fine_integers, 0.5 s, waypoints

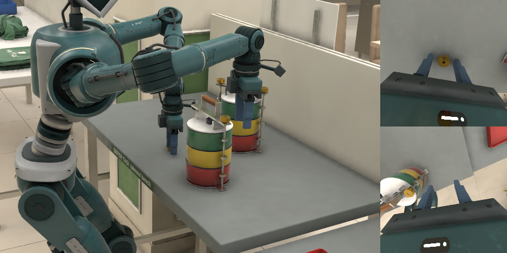R 452 -302 1073, -1 -1 -100, 12 -99 0, 50. L 318 95 835, 0 0 -100, 10 -100 0, 50. Base. Camera 101 -1680 1584, 14 92 -35, 99 -14 3
45205,-30202,107259,31308,1845,-125,4977,31821,9480,83477,31345,1560,-66,5038,0,0,0

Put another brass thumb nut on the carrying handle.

45203,-30196,107254,31379,1951,-19,4977,31816,9495,83520,31340,1555,-54,0,-11,53,-7
